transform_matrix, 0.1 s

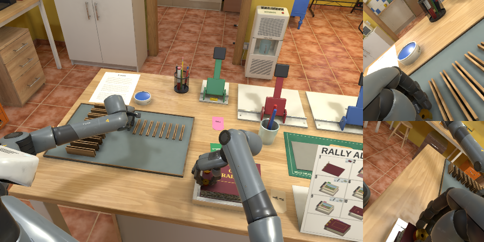R 568 -126 93, -1 -1 -100, -29 96 -1, 17, tips 16 30 123, 25 63 124, 6 65 124, -13 40 63. L 715 329 25, 0 2 -100, -91 -41 -1, 15, tips 17 -30 124, 25 -59 125, 6 -62 125, -14 -42 56. Base. Camera 12 -329 870, 66 37 -65, 50 -86 3
right matrix: -0.958 -0.288 -0.006 0.568 -0.287 0.958 -0.010 -0.126 0.008 -0.008 -1.000 0.093; gripper: 0.017; thumb: 0.016 0.030 0.123; index: 0.025 0.063 0.124; middle: 0.006 0.065 0.124; ring: -0.013 0.040 0.063
left matrix: 0.415 -0.910 -0.004 0.715 -0.910 -0.415 0.024 0.329 -0.024 -0.006 -1.000 0.025; gripper: 0.015; thumb: 0.017 -0.030 0.124; index: 0.025 -0.059 0.125; middle: 0.006 -0.062 0.125; ring: -0.014 -0.042 0.056
base: 0.000 0.000 0.000

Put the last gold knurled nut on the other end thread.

right matrix: -0.988 0.152 -0.009 0.568 0.152 0.988 -0.007 -0.124 0.008 -0.008 -1.000 0.093; gripper: 0.002; thumb: 0.018 0.039 0.121; index: 0.025 0.057 0.123; middle: 0.006 0.060 0.123; ring: -0.013 0.040 0.061
left matrix: 0.415 -0.910 -0.003 0.715 -0.910 -0.414 0.024 0.329 -0.023 -0.007 -1.000 0.024; gripper: 0.000; thumb: 0.018 -0.043 0.120; index: 0.025 -0.054 0.122; middle: 0.006 -0.054 0.121; ring: -0.013 -0.042 0.057
